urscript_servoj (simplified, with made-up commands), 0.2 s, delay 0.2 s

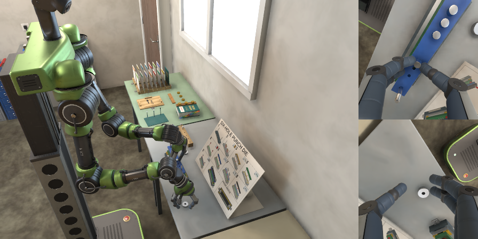R joints 19 -12 119 -9 -67 -167, 422 -358 891, 0 0 -100, -85 52 0, 38, tips 0 -28 145, 12 27 146, -12 27 146. L joints -45 19 86 -38 -94 -118, 483 -83 913, -7 8 -99, 90 43 -3, 15, tips 0 10 145, 12 -13 145, -12 -30 147. Torso joints 688. Base. Camera 167 -1119 1935, 25 78 -57, 95 -32 -2
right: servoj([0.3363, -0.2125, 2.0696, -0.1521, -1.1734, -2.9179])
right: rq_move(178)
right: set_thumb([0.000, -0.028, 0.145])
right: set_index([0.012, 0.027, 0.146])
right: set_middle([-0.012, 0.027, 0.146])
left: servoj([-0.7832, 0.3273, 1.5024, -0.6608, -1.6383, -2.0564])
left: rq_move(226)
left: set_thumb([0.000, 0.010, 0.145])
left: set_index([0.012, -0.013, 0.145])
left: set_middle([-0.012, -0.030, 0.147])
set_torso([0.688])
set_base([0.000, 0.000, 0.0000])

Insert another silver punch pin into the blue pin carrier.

right: servoj([0.3367, -0.2132, 2.0707, -0.1515, -1.1734, -2.9182])
left: servoj([-0.7537, 0.2858, 1.5726, -0.5986, -1.6081, -2.0424])
left: rq_move(255)
left: set_thumb([0.000, 0.007, 0.144])
left: set_index([0.012, -0.009, 0.145])
left: set_middle([-0.012, -0.029, 0.147])
